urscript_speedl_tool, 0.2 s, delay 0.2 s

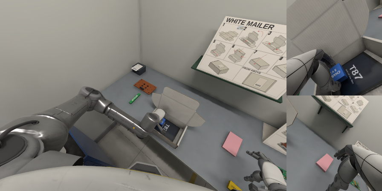R 518 606 50, 14 97 22, 55 -26 79, 104, tips 9 -9 133, 24 112 135, 6 112 136, -11 113 131. L 124 680 330, 8 99 11, -58 14 -80, 43, tips 13 -18 134, 25 -77 135, 6 -77 135, -11 -77 131. Base. Head 10 50. Camera 1549, 0 77 64, 100 0 0

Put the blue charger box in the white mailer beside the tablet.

speedl(in_tool([0.000, 0.000, 0.000, 0.00, 0.00, 0.00]), a=5) # right
rq_move(0) # right
set_thumb([0.000, 0.000, 0.000]) # right
set_index([0.000, 0.000, 0.000]) # right
set_middle([0.000, 0.000, 0.000]) # right
set_ring([0.000, 0.000, 0.000]) # right
speedl(in_tool([0.000, 0.008, 0.037, 0.00, 0.00, 0.00]), a=5) # left
rq_move(187) # left
set_thumb([-0.005, 0.000, 0.000]) # left
set_index([0.000, 0.000, 0.000]) # left
set_middle([0.000, 0.000, 0.000]) # left
set_ring([0.000, 0.000, 0.000]) # left
set_base([0.000, 0.000, 0.00])
set_head([0.00, 0.00])
